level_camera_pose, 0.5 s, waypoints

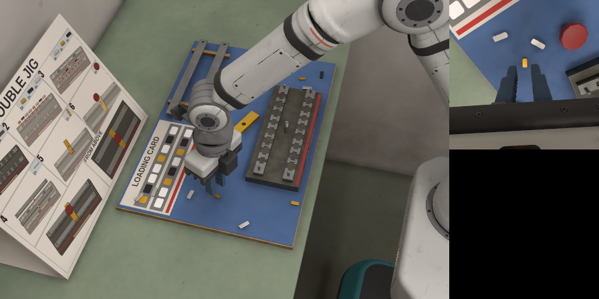R -47 937 678, -1 100 0, 64 1 77, 18. Camera 991, -2 77 63, 100 3 0
R488734419499600500564501577018

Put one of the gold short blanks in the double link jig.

R488742420499600500569500572018
